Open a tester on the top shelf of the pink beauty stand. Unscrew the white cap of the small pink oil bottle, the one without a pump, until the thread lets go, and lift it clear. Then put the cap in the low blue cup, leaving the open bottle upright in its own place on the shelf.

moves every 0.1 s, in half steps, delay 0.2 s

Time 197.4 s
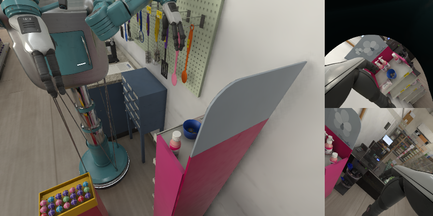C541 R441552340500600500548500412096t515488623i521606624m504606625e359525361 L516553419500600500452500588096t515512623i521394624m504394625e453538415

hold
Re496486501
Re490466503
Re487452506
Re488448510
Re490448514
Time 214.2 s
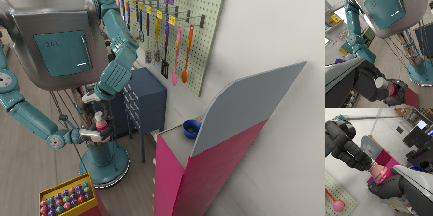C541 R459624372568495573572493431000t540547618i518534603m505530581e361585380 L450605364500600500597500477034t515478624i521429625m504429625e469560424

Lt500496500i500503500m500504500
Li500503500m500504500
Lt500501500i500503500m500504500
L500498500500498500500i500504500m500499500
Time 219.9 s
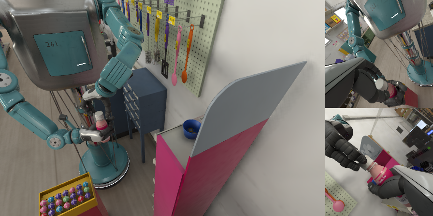C541 R459624372568495573572493431000t540547618i518535603m505530581e361585380 L451603365500600500597500477045t515483624i521424625m504423625e474555425

Lt500499500i500501500m500502500
L498500499t500496500i500505500m500505500
L497500497t500496500m500505500
Lt500496500i500504500m500505500
Lt500497500i500504500m500505500
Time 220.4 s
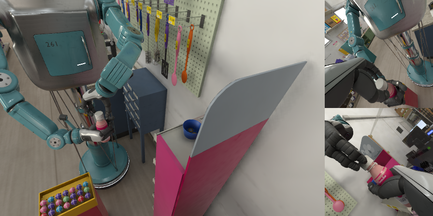C541 R459624372568495573572493431000t540547618i518535603m505530581e361585380 L450603365500600500597500477040t516481624i521427625m504427625e474555425

Lt500497500i500504500m500505500
Lt499497500i500504500m500505500
Lt499497500i500504500m500505500
L498500501500498500500t500497500i500504500m500506500
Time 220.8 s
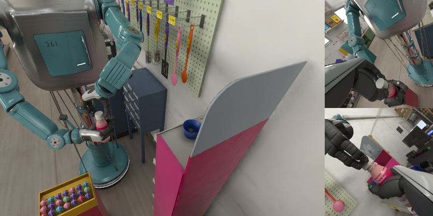C541 R459624372568495573572493431000t540547618i518535603m505530581e361585380 L450603364500600500597500477030t516477624i521432625m504433625e474555425

L498500501500484500500t500496500i500504500m500500499e523502514
L500500500500464500500t500501500i500504500
L502500499500442500500t501500500i499500500m500502499
L500498500500426500500t501495499i499502499m501505499
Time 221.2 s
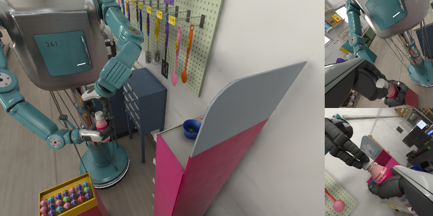C541 R459624372568495573573493432000t540547618i518535603m505530581e361585379 L450603364500600500599500485025t515475624i522436625m504435625e478556428

L500498500500410500500t501490498i499505498m501506499
L500500500500400500500t501487497i500508498m500507498
L500500500498398501500e552504561
L500498500498400501500e535506548
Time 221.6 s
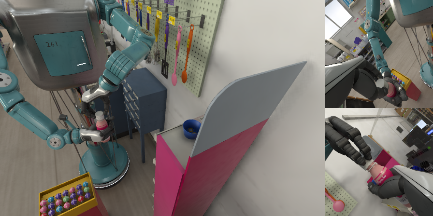C541 R459624372568495573573494432000t540547618i518535603m505530581e361585379 L450603364501600501591499541023t515474624i521437625m504436625e491561441

L500498500498400501500e516518531
L499498498500398500500
L501498498500398500500t501488497
L501498498500396500500
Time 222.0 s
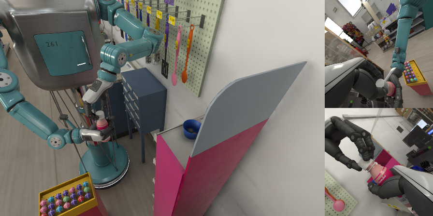C541 R460624373568496573573493432000t540547618i518535603m505530581e361585380 L450603364500600500549500587022t515474624i521438625m504436625e496562447

L501498498500394500500
L501498498500394500500e448508447
L502498499502402499500
L502498499501412498500
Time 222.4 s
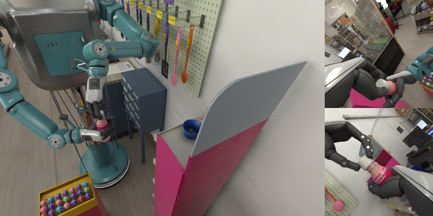C541 R460624373568496573573493432000t540547618i518535603m505530581e361585379 L450603364499600500467500594022t515474624i521438625m504436625e488567441

L501500502503428497500e451494454
L499500502502446499500e470474463
L501496502502468499500e486470475
L501490502502486499500t500490498i499505499
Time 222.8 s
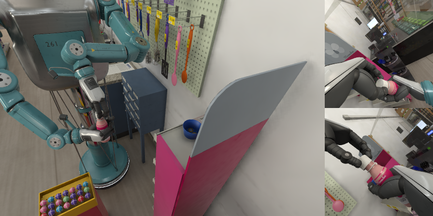C541 R459624372568496573572493431000t540547618i518535603m505530581e361585380 L450602364500600500420500560022t516474624i521438625m504436626e479565432

L501484502t500489497i499506498e504474493
L500474500t499493499i500504499m501505498e510460493
L500472500t499491498i500505498m501506498e508460491
L501476502t499493499i500504499e507472496
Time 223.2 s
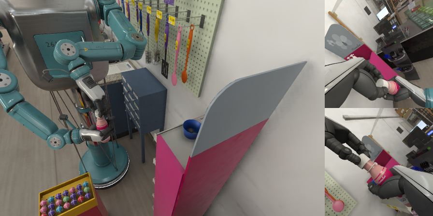C541 R459624372569496573572493431000t540547618i518534603m505530581e361585380 L450600364500600500414500552022t516474624i521438625m503436626e479559429

L500486500t500492498m500505498e503482497
L500494500i499503499
hold
hold
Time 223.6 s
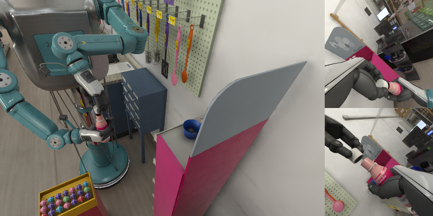C541 R459624372568495573572493431000t540547618i518535603m505530581e361585380 L450596364500600500414500552022t515474624i521438625m504436626e480555428

L502500499
L513500496499500498500e509486503
L531498493499498498500e516476505
L559498488499496498500e528478517
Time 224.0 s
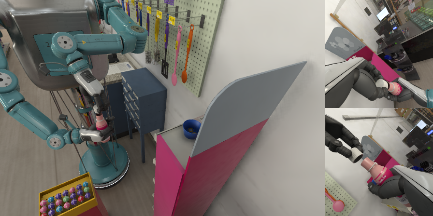C541 R459624372568495573572493431000t540547618i518535603m505530581e361585380 L450596364500600500414500552022t515474624i521438625m504436626e480555428

L585500485497494497500e532488522
L608504484496490495500e536492529
L619508487496488495500e537496533
L623514492498484494500e533498532
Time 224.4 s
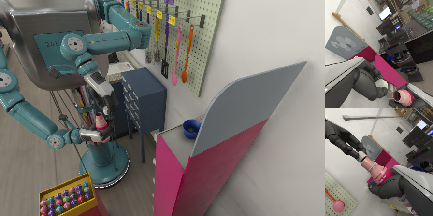C541 R459624372568495573572493431000t540547618i518535603m505530581e361585380 L465596361502600499413502549022t515474624i521438625m504436626e487550433

L622520496498482494500
L621522501496482495500
L621524507496482495500t500490498i500504499m501506498
L621524513498482494500t500489498i500505499
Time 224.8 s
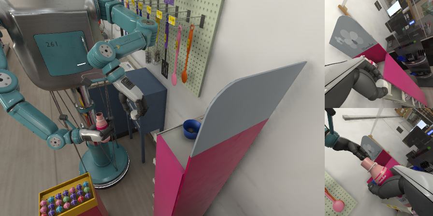C541 R459624372568495573572493431000t540547618i518535603m505530581e361585380 L491599359506600498408506538022t515474624i521438625m504436626e493551439

L618524518499480496500t500488497m500507497
L617526527499478496500i500505498m500507497
L615526536499478496500
L613526541499478496500
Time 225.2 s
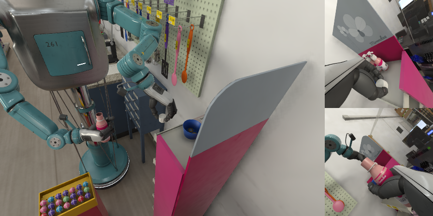C541 R459624372568495573572493431000t540547618i518535603m505530581e361585380 L517604363509600498403509524022t515474624i521438625m504436626e496553443

L605530541499480496500t500490498i500504499
L581546534499484496500t500489497
L553560522499490498500t500488497i500505499
L524558509499494498500
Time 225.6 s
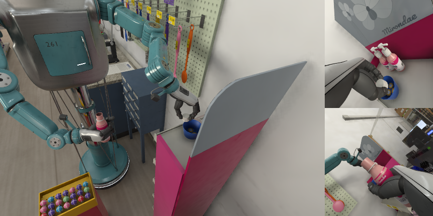C541 R459624372568495573572493431000t540547618i518535603m505530581e361585380 L540610371511599499401511509022t515474624i521438625m504436625e497556446

L507540502
L500520500t500490498i499504499
Lt500492498i499502499m501506497
hold
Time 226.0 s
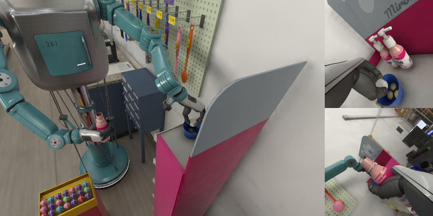C541 R459624372568495573572493431000t540547618i518535603m505530581e361585380 L545620373512599500401512505021t515474624i521438625m504436625e494560444

Lm500506498
L500502500
L500506500
L500514500
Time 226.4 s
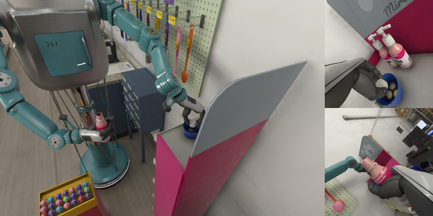C541 R459624372568495573572493431000t540547618i518535603m505530581e361585380 L545621373512599500401512505022t515474624i521438625m504436625e494560444

L500524500
L501532502
L500528500
L500520500
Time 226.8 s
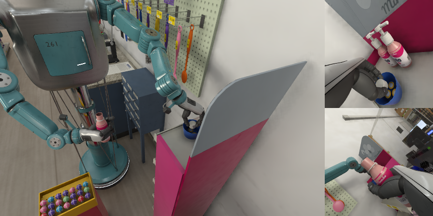C541 R459624372568495573572493431000t540547618i518535603m505530581e361585380 L545625373512599500401512505022t515474624i521438625m504436625e492562443

L500510500
hold
hold
Lt500494499m501505498
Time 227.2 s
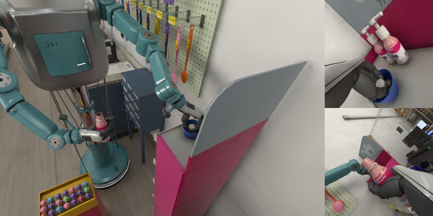C541 R459624372568495573572493431000t540547618i518535603m505530581e361585380 L545629373512599500401512505022t515474624i521438625m504436625e491564442

Lt500498500i500501500m500502500
Lt500501500i500499500m500499500
Lt500501500i500498500m500499500
Lt500502500i500498500m500498500
Lt500502500i500497500m500498500
